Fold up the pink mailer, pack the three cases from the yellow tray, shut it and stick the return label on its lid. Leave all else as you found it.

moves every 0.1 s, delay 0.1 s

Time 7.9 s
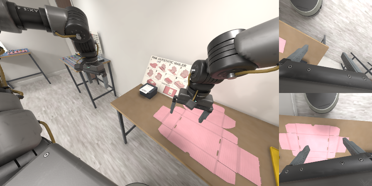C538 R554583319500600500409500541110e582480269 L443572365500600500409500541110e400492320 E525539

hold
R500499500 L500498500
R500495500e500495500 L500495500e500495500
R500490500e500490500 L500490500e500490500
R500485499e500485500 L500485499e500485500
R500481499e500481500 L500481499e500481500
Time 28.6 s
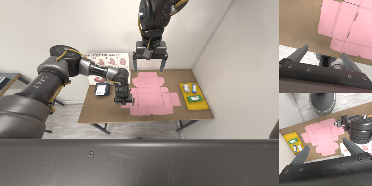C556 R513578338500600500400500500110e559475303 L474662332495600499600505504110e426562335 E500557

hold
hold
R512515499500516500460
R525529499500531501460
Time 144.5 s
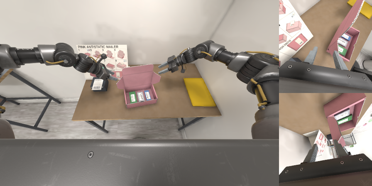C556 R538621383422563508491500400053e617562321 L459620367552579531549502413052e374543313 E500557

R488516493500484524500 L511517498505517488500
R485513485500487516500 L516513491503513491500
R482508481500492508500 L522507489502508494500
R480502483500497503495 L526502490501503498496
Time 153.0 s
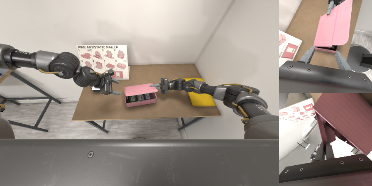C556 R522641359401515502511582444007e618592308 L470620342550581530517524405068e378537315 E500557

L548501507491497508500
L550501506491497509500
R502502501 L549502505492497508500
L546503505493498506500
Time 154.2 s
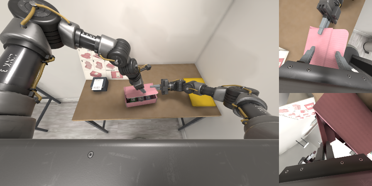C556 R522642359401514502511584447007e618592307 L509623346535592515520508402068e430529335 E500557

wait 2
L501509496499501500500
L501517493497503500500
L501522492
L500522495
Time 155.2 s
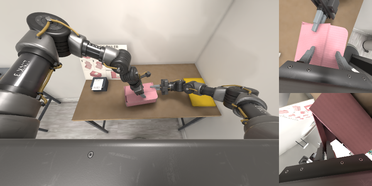C556 R523643359401515503512584447008e618592307 L509633342536592512517506402068e430538336 E500557

L496515515500499500500
L497513515497499500478
L497509517502500501500
L497507516508500502500
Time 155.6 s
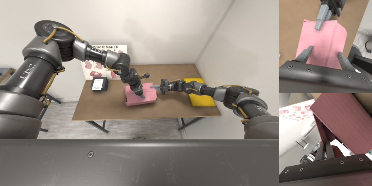C556 R523643359401516503512584447008e619592307 L508640347536592513518506402081e430543336 E500557

L498504511508499501500
L499503506
hold
hold
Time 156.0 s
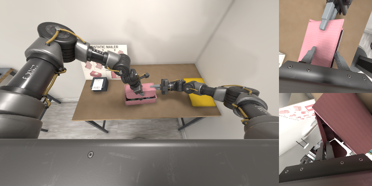C556 R523643359401515503511584447007e619592307 L507642351535592518517513402062e431544336 E500557

hold
hold
hold
R499502496503499501500 L500504501505500501500
R499505495506499501500 L500508500509500501500
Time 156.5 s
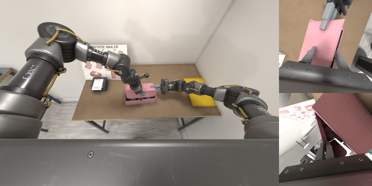C556 R523643359401515503511584448007e619592307 L507642351535592519518514403062e431544336 E500557

R499507494508499501500 L500510499510500501500
R499508495508499501500 L500510499511500501500
R499508495509499502500 L500511498511499501500
R499508495508499501513 L500510498510499501500e510508501
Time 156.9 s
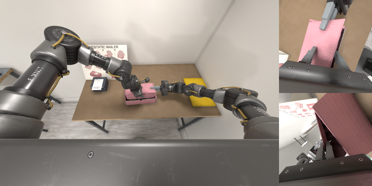C556 R523645358401513505510590459007e619594306 L508645350533589531517526405062e433547337 E500557

R499505496505499501500 L500506499e508503500
R499503498 L500503500503500500500
R500500500500499500500
R501500500
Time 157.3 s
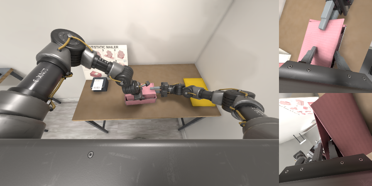C556 R523647357401512505509593465020e618596305 L508648349533587537517533407062e435549337 E500557

R507499500
R515498500
R521497499500500500503
R523497499
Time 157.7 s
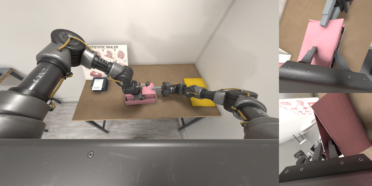C556 R527647357401512505510593464020e619595305 L508648349533587538517534407063e436549337 E500557

R527497499
R528497499 L499501500499500500510
R520497499 L499501500494502500500
L499501499489505500519
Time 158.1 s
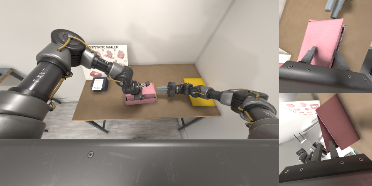C556 R537646356401512505510593464023e625592302 L508648349533587537517533407063e435549337 E500557

L500502499486505499500
L500504496486504499503
L500508495488502499500
L500513495489501499500
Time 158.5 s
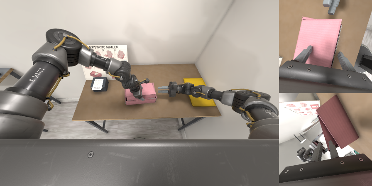C556 R538645356401512505510593464023e626592301 L508649348535591521512518402085e432549336 E500557

L500514496490500499500
L500512497491500499500
L500507498
R500500500
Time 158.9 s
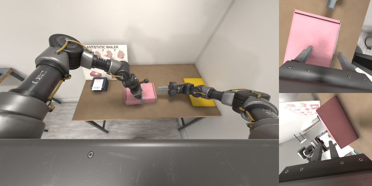C556 R538645356401512505510593464023e626592301 L508654347537593507511503401085e431553336 E500557

L500501499499500500500
hold
hold
hold
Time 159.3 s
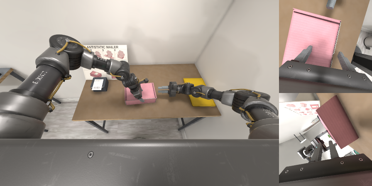C556 R538645356401512504510593464023e626592301 L508654347537593506511502401085e431553336 E500557

R501482500 L497484499499499499500
R502466501498502498497e519475499 L492470499498496497494
R499464504494505492500 L476471500494488490500
R494476505490509487495 L460487499490481483488
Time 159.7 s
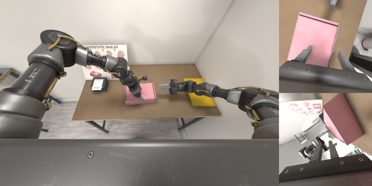C556 R538639356401513505510592463022e629587301 L506648347539592506513501401085e427549336 E500557

R490487507488511483500 L449497501489477479500e411525473
R489496508487512481497 L447502502488476478494e414526464
R491501507487512481500 L449502502488476478500
R494503506486513481500 L450501502489476478494
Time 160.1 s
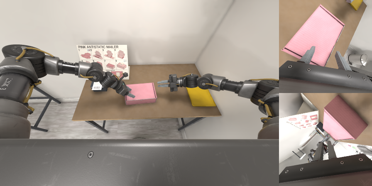C556 R536632359408536515523582447014e635575302 L489644347559580508539480410067e397556326 E500557

R494504506486513481500 L450500502489476478500
R492504506487512481495 L449501503489477479494
R491504507487512481500 L446502504488476478500
R492504507486512481500 L446502504488476478494e464517450
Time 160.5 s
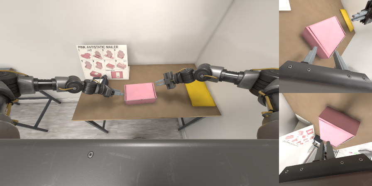C556 R532634362424561521530562428009e630568310 L468645348576562520556453432055e370567307 E500557

R493504506486512481500 L447502504489476479500e471513454
R494503505487513481500 L447501504489476479494e477512458
R494503504487513481500 L446501504489476478500
R494503505486513481497 L445501504489476478494
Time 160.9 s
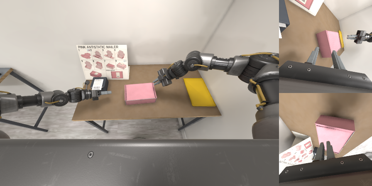C556 R529635364449584518529536411009e618559321 L444645350582540540555424465043e358572287 E500557

R493502505486512481500 L444502505488475478500
R493502504486512481493 L443503505488475478494
R493502503486513481500 L444503505489476479500
R494501502487512482500 L447504505489477480497
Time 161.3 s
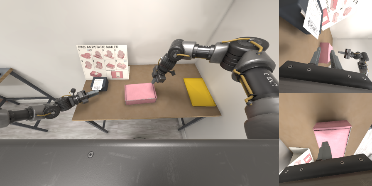C556 R527636366476597507519512402000e598552331 L421646352574525562535407495031e353577273 E500557

R496500501491508488500 L461510508491481483500
R498500500 L477517512494486488500
L490516512496491492500e510519506
Re498496500 L496510508498494496500e507512506
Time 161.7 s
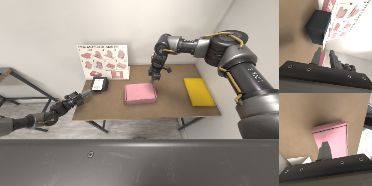C556 R525636367490599499510500400000e581549336 L407650355562518576514402512028e354583268 E500557

L498506504499497498500
hold
L499501501
hold
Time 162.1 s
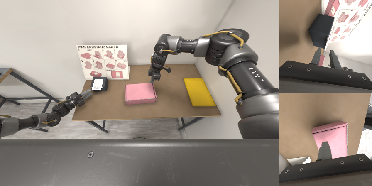C556 R525636367489599499510500400000e580548336 L405652357560517578511402514028e356586269 E500557

hold
hold
hold
L506502507
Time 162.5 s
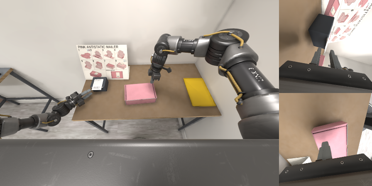C556 R525636367489599499510500401000e580548335 L405652357560518578511402514028e355586269 E500557

L512503514
L515504518
L512503515
L507502509
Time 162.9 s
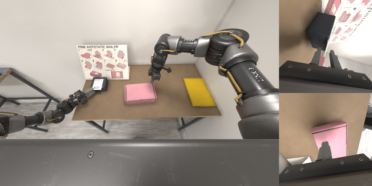C556 R525636367489599499510500401000e580548335 L410654362560517578511402514028e358589272 E500557

hold
L500500499
L500499499500499500495
hold
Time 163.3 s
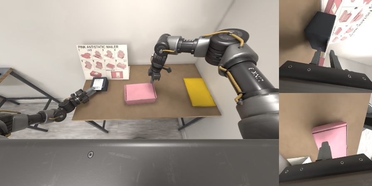C556 R525636367489599499510500401000e580548336 L411654364560517578511402514028e359590274 E500557

L501500500500500500500
hold
L500500500500500500495
hold
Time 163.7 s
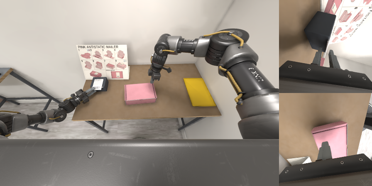C556 R525636367489599499510500401000e580548335 L411654364560517578511402514023e359590274 E500557

L500500500500500500495
hold
L500500500500500500496
hold
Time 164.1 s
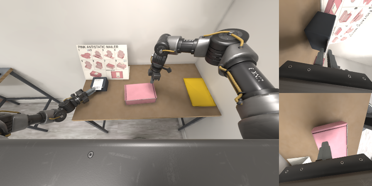C556 R525636367489599499510500401000e580548336 L411654364560517578510402514009e359590274 E500557

L500500500500500500497
hold
L500501500499500500497
hold
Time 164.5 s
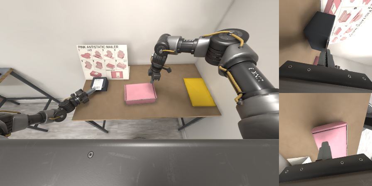C556 R525636367489599499510500401000e580548336 L411653364560517578510401513002e359590274 E500557

hold
hold
L500499494
L501492489
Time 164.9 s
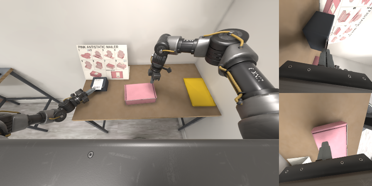C556 R525636367489599499510500401000e580548336 L411653364560516578510401513001e359590274 E500557

L501483482
L501473481
L501466482
L505463486
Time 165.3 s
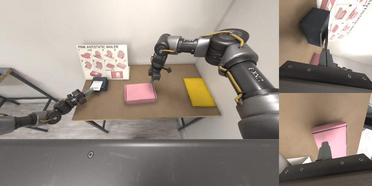C556 R525636367489599499510500401000e580548336 L411645358559518578510402514000e354583270 E500557

L519467491
L536475493500500500500
L550486495e506506512
L558494496501499500500e513518519
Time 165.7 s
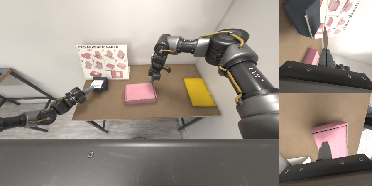C556 R525636367489599499510500401000e580548336 L421633354559518579510402515000e350576266 E500557

L563499497e518526523
L562500498500499500500
L562500498500499500500
L561500497
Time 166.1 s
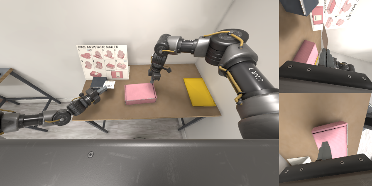C556 R525637367489599499510500401000e580548335 L446633353558518579510402514000e357585274 E500557

L562500496500499500500e535536524
L561499497500498500500e540536524
L562500497e545537522
L561500498e549537518
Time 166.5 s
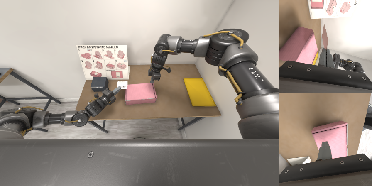C556 R525637367489599499510500401000e580548336 L468633352557517580510402514000e371599284 E500557

L561500497500499500500e553536516
L559501497500498500500e555534512
L550506497e549528507
L538512498
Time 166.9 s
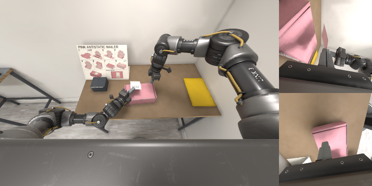C556 R525637367489599499510500401000e580548336 L493633351556517581510402514000e392614290 E500557

L524512498
L514508499
L507504499
L503502500
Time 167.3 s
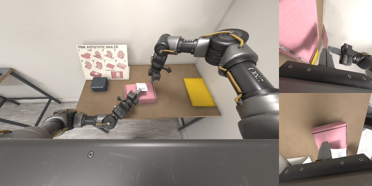C556 R525637367489599499510500401000e580548336 L504637350555517582510402514000e403620291 E500557

hold
hold
hold
R489502497 L500510500
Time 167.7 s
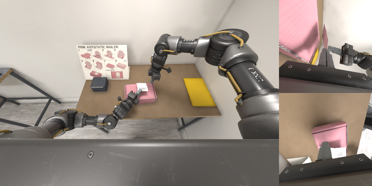C556 R525637367489599499510500401000e580548336 L505638350555517582510402514000e404621291 E500557

R479505494 L500520499
R473508492 L500524497
R474510493 L499520496
R478513494 L500518495
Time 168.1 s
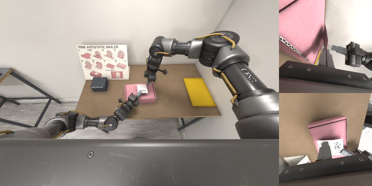C556 R517639365489599499510500401000e575550336 L505645350555517582510401514000e405623289 E500557

R482516495 L501516496e504504496
R485519496 L501511497e503502499
R487520497
R491522498
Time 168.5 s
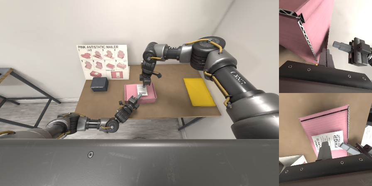C556 R510645363489599499510500400000e567554336 L505650348555517582510402514000e406624287 E500557

R495521499
R498518499
R500513500
hold
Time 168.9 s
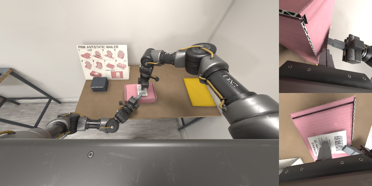C556 R508653362489599499510500401000e564560336 L505651348555518582510402515000e406624287 E500557

R501507500
R501507500500500499500
hold
hold
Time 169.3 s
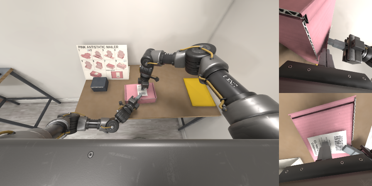C556 R508653363489599499510500401000e564560336 L505651348555519582510402515000e407624287 E500557

L500496500501500499510
L500494500501500499515
L500494500
L499497497
